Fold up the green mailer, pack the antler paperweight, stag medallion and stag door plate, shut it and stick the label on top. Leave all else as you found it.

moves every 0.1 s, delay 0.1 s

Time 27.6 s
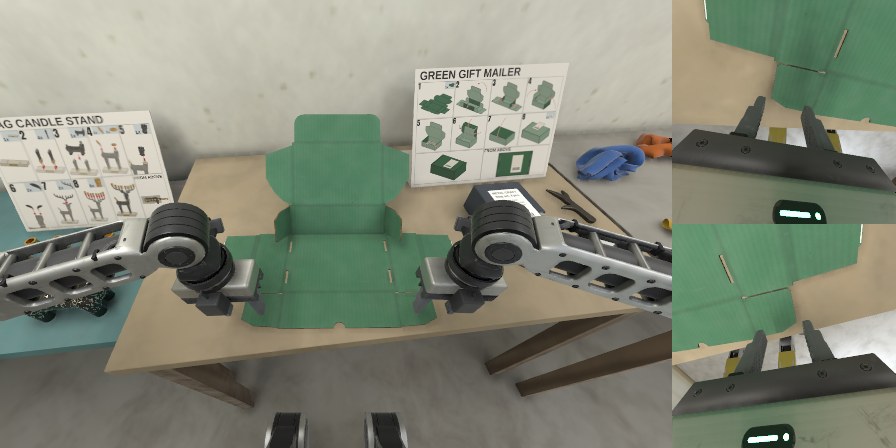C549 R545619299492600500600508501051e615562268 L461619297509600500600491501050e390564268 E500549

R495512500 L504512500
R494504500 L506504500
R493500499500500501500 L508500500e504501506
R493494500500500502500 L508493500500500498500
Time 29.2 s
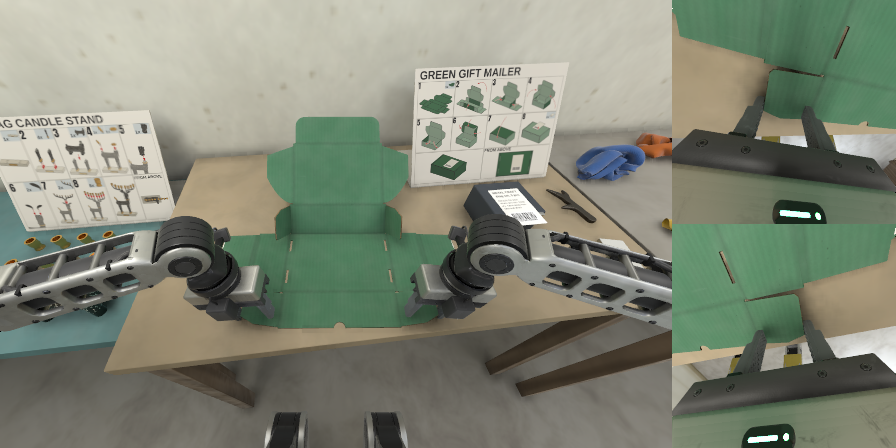C549 R542617299481598500598519501053e618560266 L464617297518598500598482502052e388562267 E500549

R481478499500500513500 L519478500500501486500
R479483500500499510500 L521483500500500489500
R481490500500499506500 L519489500500500494500
R490504499500500497500 L510504499500500503500
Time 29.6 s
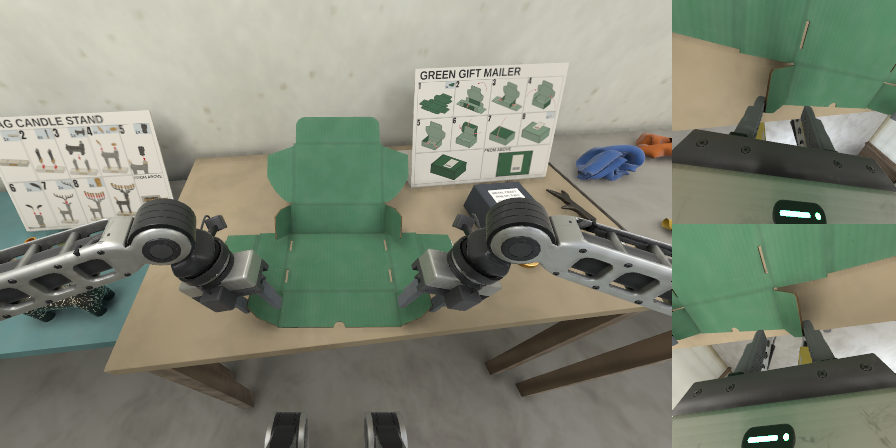C549 R534608298466594500594534502051e617560267 L472608297534594501594466501050e388562267 E500549

R499517499500500490460 L500516499500500510460
R502516500500500493460 L498516500500500508460
R501509500500500498460 L499509500500500502460
R501503499500500501482 L500504499500500499485
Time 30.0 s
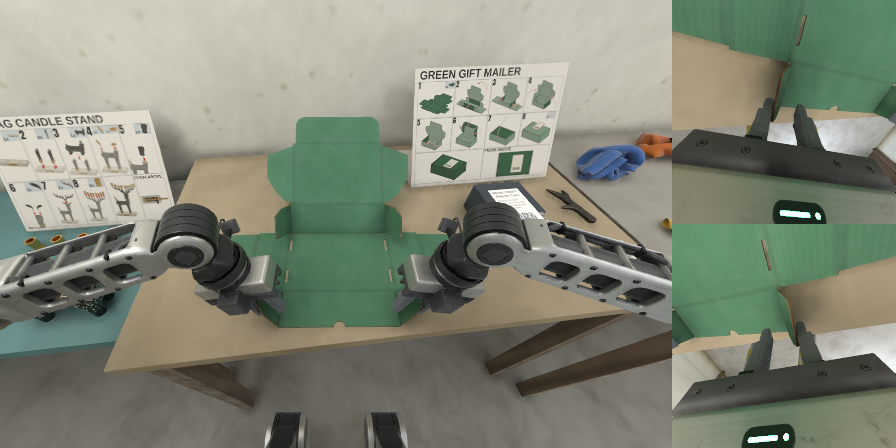C549 R534613298475597500597525501009e614563269 L472613297525597500597475502003e391565270 E500549

R500501500
R500500500500500500500
hold
hold
